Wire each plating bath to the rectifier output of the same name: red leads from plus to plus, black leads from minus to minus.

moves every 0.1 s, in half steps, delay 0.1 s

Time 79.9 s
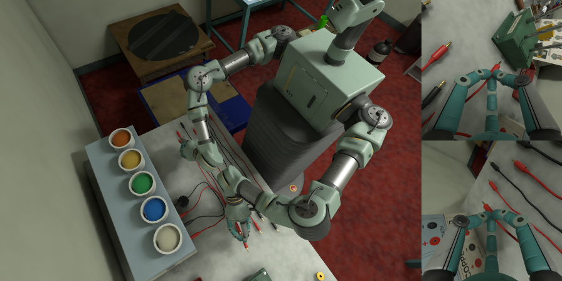C561 R477729371452566557542575449002t500492645i509503646m492504646e496654396 L535728275519566427519424437004t500510647i509495647m491495647e568652279

R507468511502446504500 L484460541494554501500m507501497
R504468517502446504500 L479456546492554503500
R504464519502446504500 L474450552492554503500
R506464515500448504500 L472448555494554503500e500486500
R512462505500448504500 L470444559494554503500i493501496e502492498
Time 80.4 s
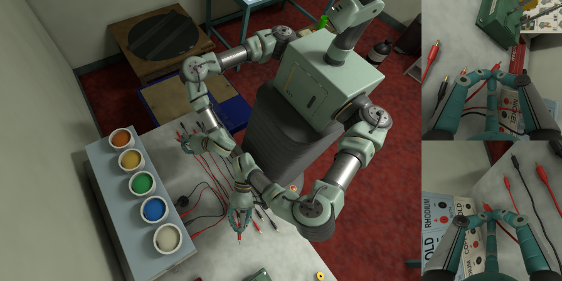C561 R477723372433564538555577467002t500492645i509503646m492504646e492650404 L530721282492562422498422438004t500510647i509495647m491495647e568648278

R517464494502448504500 L467446561494554501500m507501496e502496498
R522464478502446504500 L465444561494554501500
R528468465502446504500 L463444562494554501500i492501497
R529470457502446504500e492524521 L461444562494556503500e504498496
R529474455502446504500 L461446562492556503500m508501497e509510493
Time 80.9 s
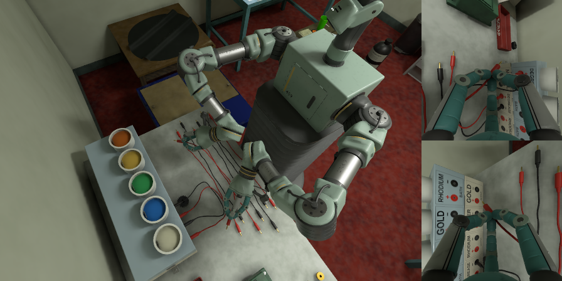C561 R480717369423562513561578487002t500492645i509503646m492504646e489648411 L522711293465559428478420445004t500510647i509495646m491495646e568646278

R525480458502446504500 L461450560494556503500
R520486466500446504500 L462454558494554503500
R509492475500448504500 L462456554494554503500
R502498482500448504500 L462458552494554503500
R489510487502448504500 L463464546494548503500
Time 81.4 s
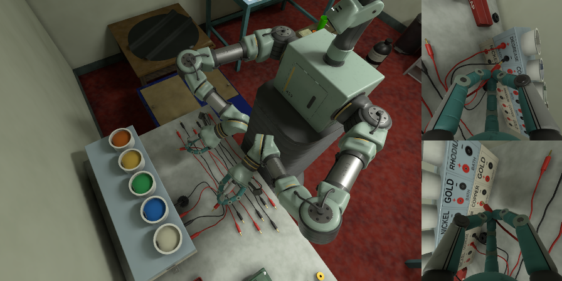C561 R484714360422561486560580509002t500492645i509503646m492504646e487655417 L514702304440556442462417459004t500510647i509495647m491495647e571647276

R477522488502446504500 L461468542494542503500
R460542480502452504500 L458478536496528502500
R445558472500460504500 L451492529m509501497
R433570465500472504500 L439522510
R432578463 L429552486i492500496
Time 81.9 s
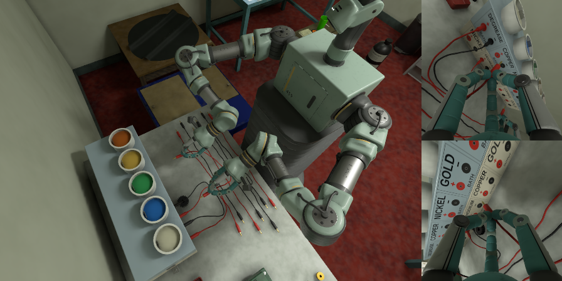C561 R478721356428560465553580526002t500492645i509503646m492504646e485663432 L505698311429554455455416470004t500510647i509495647m491495647e573648274

R435572465 L429570472
R445564468 L433574465i491501496
R456548475 L445564468i491501496m508501496
R468534482 L458550475
R481522490 L473530485
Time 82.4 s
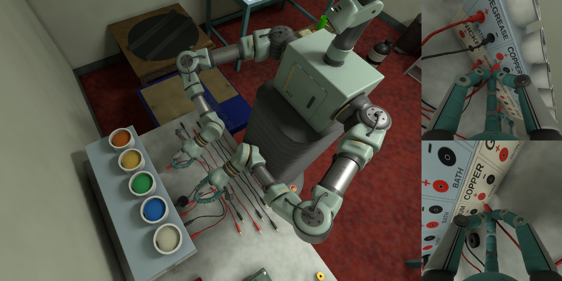C561 R466734350429559461551581529002t500492645i509503646m492504646e486669433 L492711306429554455455416470004t500510647i509495647m492495647e571656276

Li490501496m508501496
L496504498
hold
hold
hold
hold
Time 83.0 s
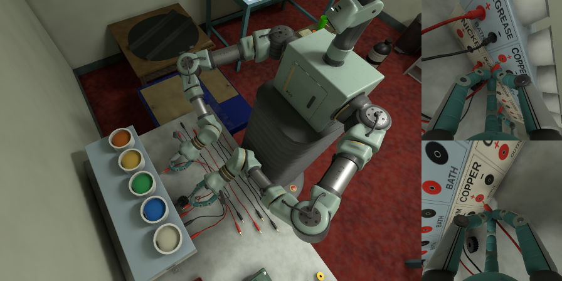C561 R465736349429559461551581529002t500492645i509503646m492504646e486670432 L490714304428554455455416470004t500510647i509495647m491495647e570659277

hold
R502496500 Lm509501495
R502496498 L504496500
hold
hold
Lm509502496
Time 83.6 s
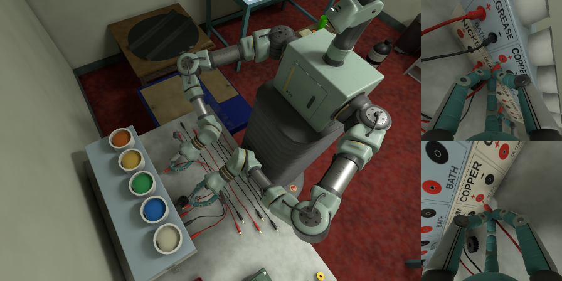C561 R465736348429559461551581529002t500492645i509503646m492504646e486670431 L490714304428554455455416470004t500510647i508495647m491495646e570659277

L502498500
hold
hold
R492498497e499492494 L490498495503500494500m510502496
R485500492498498500500e499490492 L481498490507502489500
R481500490 L477496488507502487500i490502495
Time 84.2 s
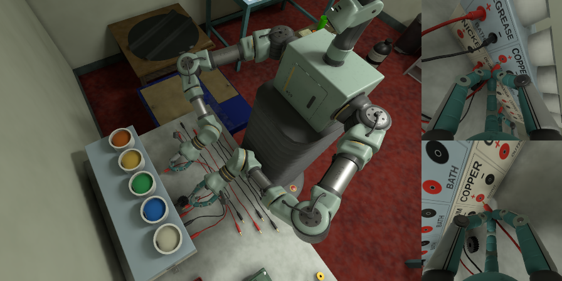C561 R464736348429559461551581529002t500492645i509503646m492504646e486670431 L490714304429554455455416470004t500510647i508495647m491495647e571659277

R483498490 L479496490
R487498493 L487496493
R490496495 L490496495
L494496497
hold
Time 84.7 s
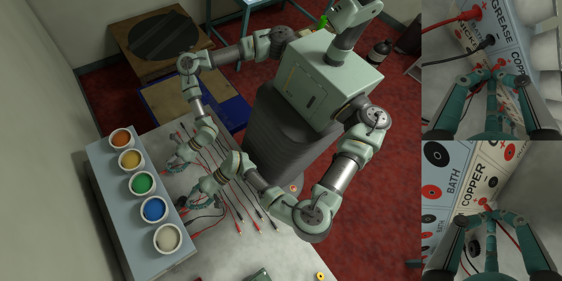C561 R461736346430559460551581529002t500492645i509503646m492504646e486668430 L486714302432560458450420468003t500510647i508495647m492495647e570656277

Lm510502495
R500498500
hold
hold
hold
hold
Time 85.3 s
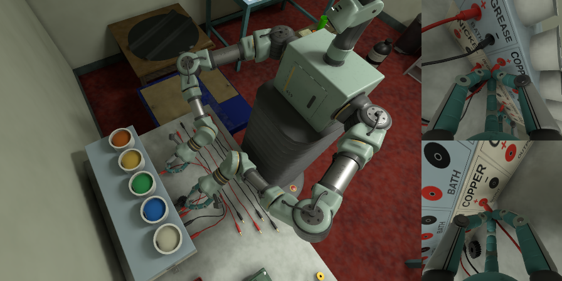C561 R461736346430559460551581529002t500492645i509503646m492504646e486668430 L486714302432560458450420468004t500510647i508495647m491495647e570656277

L506496501
L512496505
L510498505498502502500
L504500504498504502500
L498500502
L494498497
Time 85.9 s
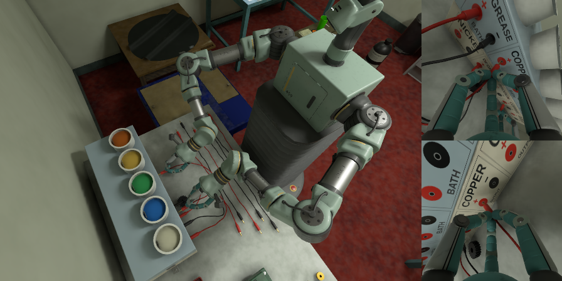C561 R461736346430559460551581529002t500492645i509504646m492504646e486668430 L486714303431559458450419469003t500510647i508495647m491495647e570656277

L492498497
L492498495
hold
hold
hold
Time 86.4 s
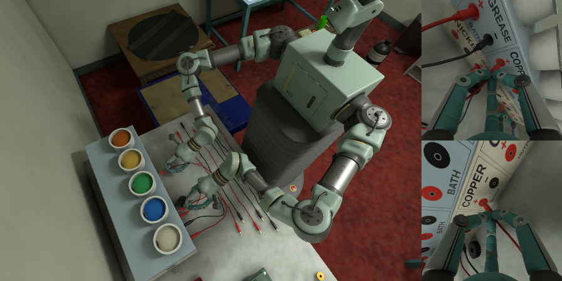C561 R461736346430559460551581529002t500492645i509504646m492504646e486668430 L485714302431559459450419470003t500510647i508495647m492495647e570656277

hold
R494498497t500503499i493498497m506497497 L496498498t500494500i497501499m503500499
R488498495 L490498495i499500500m501500500
R485498492m507497497 L487498493t500494500m501500500
R483498490 L485498490t500497498i495503498m505503498
R481498490 L481498488t500496496i491506495m509506495
R481498490i493497496 L479498486
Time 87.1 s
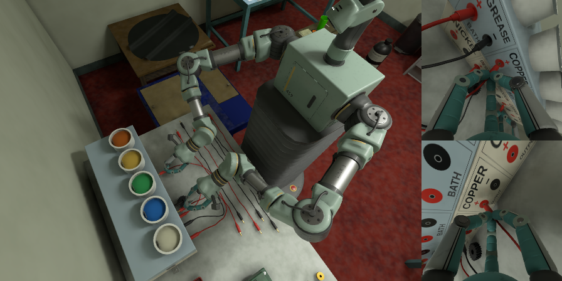C561 R459736346430559460551581529001t500493645i509504646m492504646e486668429 L484714301431559459449419470002t500504647i509493647m491493647e570656277

R477496488t500502499 L474496483i492507495
R471496487500500502500 L470494479
R467496484 L466496476
R465498484 L463496472
R471498487 L463496472
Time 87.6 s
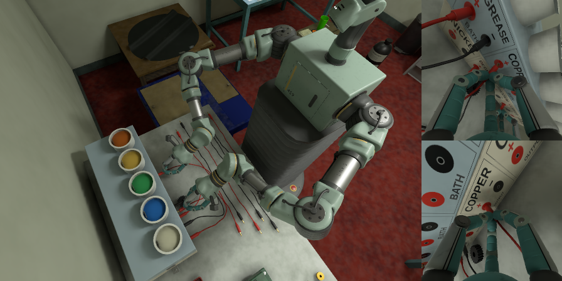C561 R457736344430559459551581529001t500494645i509505646m492505646e486668428 L483714301431560460448420469003t500503644i509491647m492491647e569656278

R471498489
R471500489 Lt500499500
R473504487 L467502474
hold
hold
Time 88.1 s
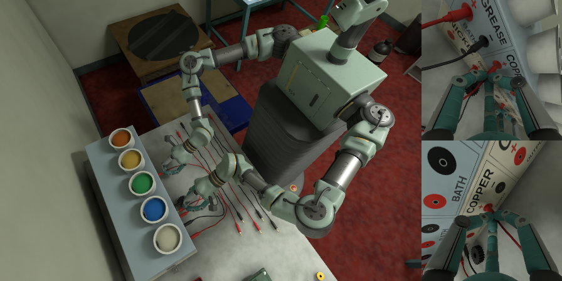C561 R457736344430559459551581529002t500495644i509507646m492507646e486667427 L482714301431561460448421469005t500501644i510488647m491489647e569655278

Ri492494497 Lt500501500i493506497m506506497
hold
Lt500497499i490504496m508505496
hold
R475500491m506494497 L496504498
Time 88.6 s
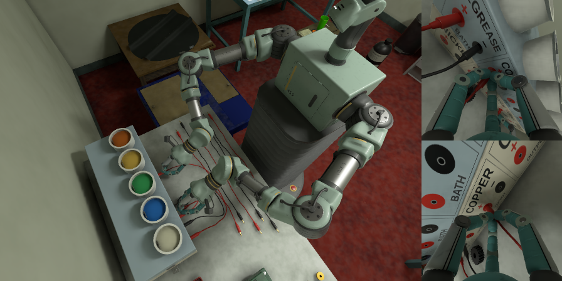C561 R456736344431560460552580530002t500495644i510507645m493507645e486667427 L478713298430559459450419470001t500504645i510496647m491495647e568656278

R484500496 L506504505t500497498
R496500502i494495498m505495498 L519504510
R504500504i498498499m502498499 L525504515t500501499i494502497m505502497
R507500507t500499500i501501500m500501500 L527504515t500508501i501497499m499498499e502498498
R509498507t500498500i502502500m498502500 L525502515t500512501i505494500m495494500
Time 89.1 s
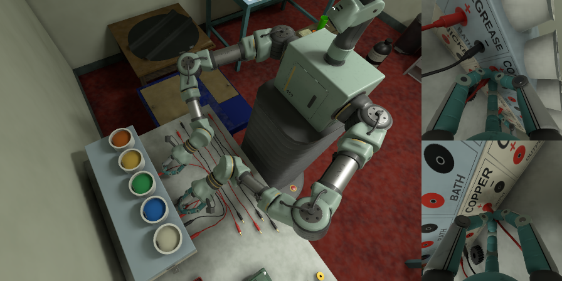C561 R457736344430559460551581529002t500494645i510506645m492506645e486668428 L480714299430558458450419470002t500506646i510497647m490497647e569656278

R509498507t500497500i503503500m497503500 L521500512t500511501i506493500m494493500
R511496507t500496500i504503500m496503500 L515496510i505493500m495493500
R512494505t500492501i505503501m494504501 L511492507t500502500i503496500m497496500
Rt500492501i503501501m495502501 Li501499500m499499500
Rt500494502i501500501m497500501 Li500501500m500501500
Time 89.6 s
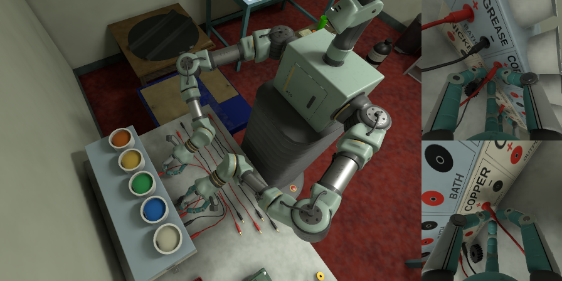C561 R458736345430558459551581529015t500487645i515509646m487509646e486668429 L483714300430559459450419470021t500518647i516490647m484490646e569655277

Rt500497501
hold
Rt500499500
hold
L504498502500500502500
L508502503495502510500
L514510505488502519500
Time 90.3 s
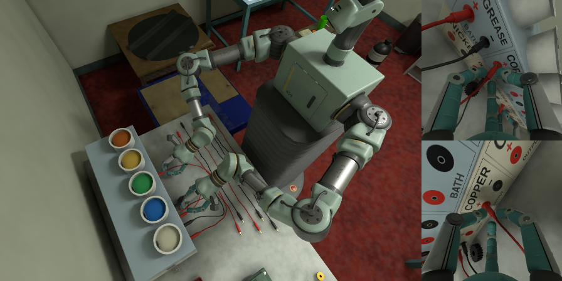C561 R458736345430558460551581529019t500482646i515509646m485509646e486668429 L483714301430558459450419470021t500518647i516491646m484491646e569655277

L519514506483504526500
L519516506483504528500
L515512506488504523500t500496498i496503498m504502498
Lt500499500i499501500m501501500
Lt500498499i497502499m503502499
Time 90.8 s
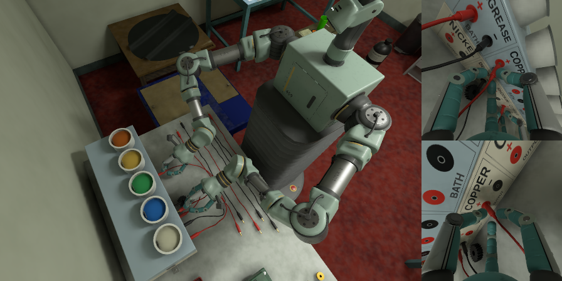C561 R458736345430558460551581529019t500482646i515509646m485509646e486668429 L485716301422544456462410478017t500516646i514492646m486492645e571663277

Lt500495498i494503497m506503497
Lt500501501i501499501m499499501
Lt500499502i499500502m500500502
Lt500498501i500500502m500500502
Lt500496501i497502501m503502501
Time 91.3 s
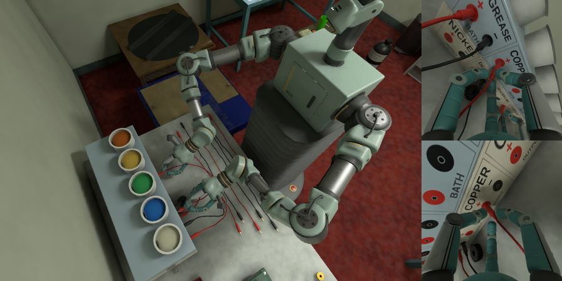C561 R458736345430558460551581529019t500482646i515509646m485509646e486668429 L485716302421542456463409479014t500515647i513493647m487492646e572665277

Lt500501500i496503500m504503500
Lt500501500i495503500m504503500
Li495503500m505503500
Lt500498499i498501499m502501499
L500496500t500493498i494503496m507503496
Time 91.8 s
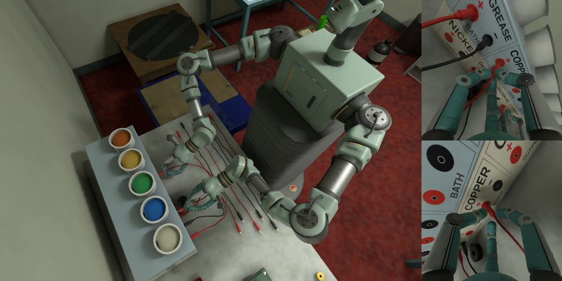C561 R458736345430558460551581529019t500482646i515509646m485509646e486668429 L485716302421542456463409479007t500514647i509496648m491495648e572665277

Lt500490496i489506493m511506493
Lt500489495i487507492m512507492
Lm512507493
L498494500t500491496
L494492497
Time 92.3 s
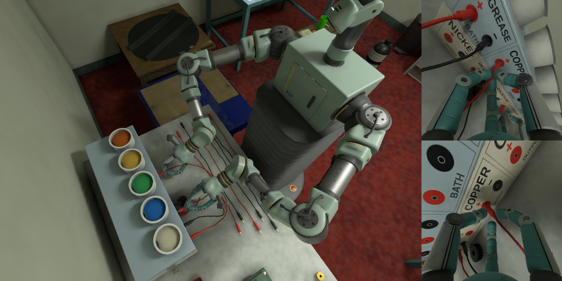C561 R458736345430558460551581529019t500482646i515509646m485509646e486668429 L485716302421542456463409479004t500511646i508496647m491495647e572664277

L491490493
L485492490
L483494488
L481496488
L479496486
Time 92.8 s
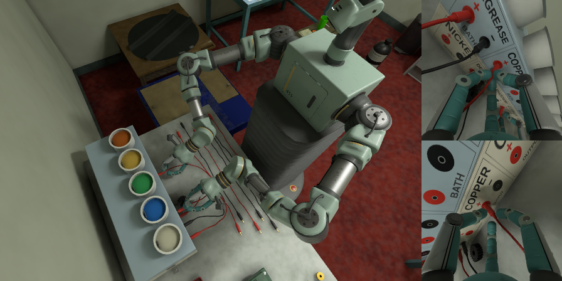C561 R458736345430558459551581529019t500482646i515509646m485509646e486668429 L484715301421543456463410479004t500511646i508495647m491495647e571663277

L479498486
L479498486
L478500484
hold
R498500500
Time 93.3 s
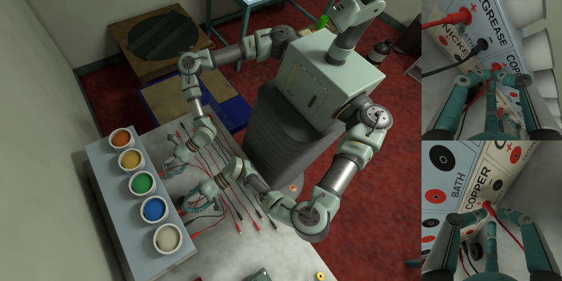C561 R459735345429558459550581529019t500482646i515509646m485509646e486668429 L482715300421543456463410479004t500509645i508494646m491494647e571663277

hold
L481502488
L491500493
L498498498t500494497i489508493
L504498502t500498499i493506496m507506496
L508496505t500504501i501501499m499501499
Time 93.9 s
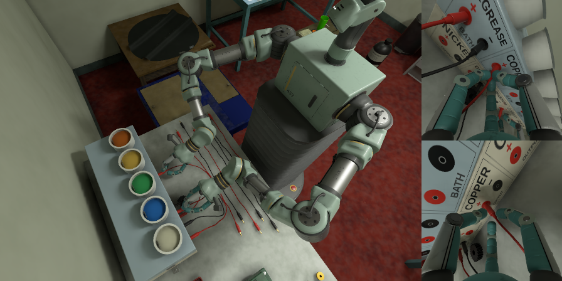C561 R458736345429558460551581529019t500482646i515509646m485509646e486668429 L482715300421543456463410479004t500509645i508494646m491494647e571663277

L508492505t500508501i507497500m494497500
L508490505t500508501i507496500m493496500
Li507496501m494497501
Li503498500m497499500
L506494503t500500501i501500500
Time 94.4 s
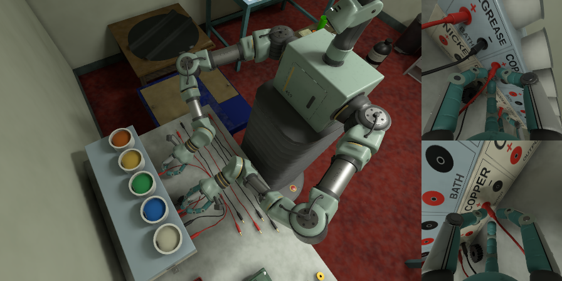C561 R458736345430558460551581529019t500482646i515509646m485509646e486668429 L483715300421542456463409479020t500518646i516491646m485491647e571663277

Lt500499500
hold
hold
R521482512 L523482512
R544464525 L544468525e507490493
R570440540 L570450540502492500500e505492494
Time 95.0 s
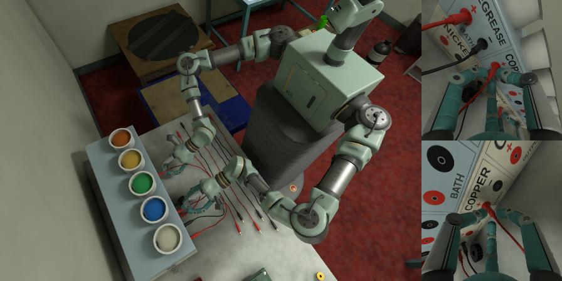C561 R458736345430558460551581529019t500482646i515509646m485509646e486668429 L484714301421542456463409479020t500518647i516491646m484491646e572663276

R587426549500502500500 L585440547504484496500e498496500
R595422552500516498500e495476506 L588448545509472495500e484510514
R593426554501530494500 L583464537511464491500
R579440555501542492500 L580488525513458489500
R564456559501548492500 L581506515513454489500e467510529
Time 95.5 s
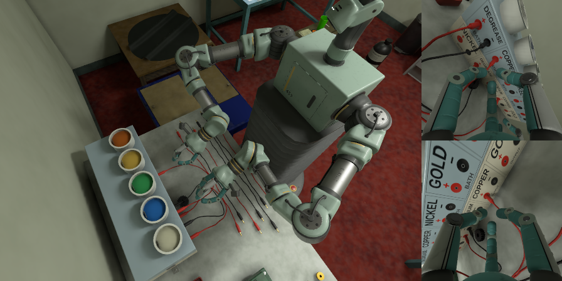C561 R473724354428559463553581526019t500482646i515509646m485509646e485664433 L498706308427546449464411472020t500518646i516491646m484491646e571663277

R549474570501550492500 L588522507515454490500e458466532
R542486583501552492500 L592532502515454490500e450424537
R532498596501552492500 L595542496515452490500e448400539
R527506603501554490500 L598550488513450489500e454412537
R521514605501554490500 L594554482513448489500
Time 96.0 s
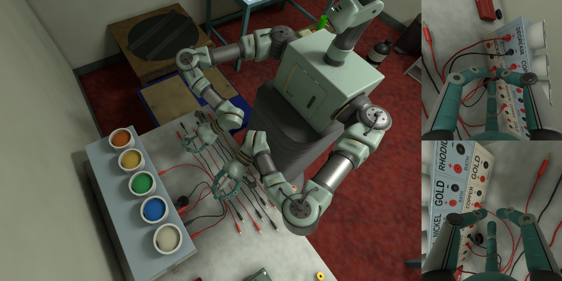C561 R482719367424563486563577508019t500482646i515509646m485509646e485663428 L514710309447556437469417454020t500518646i516491646m484491646e564657282

R515518602503554490500 L589556479513450487500
R510522592503554490500 L575556480515450488500
R506522577503552490500 L560552482515452488500
R498526558501552492500 L540546482515452490500
R492528539501548492500 L524540480515456490500
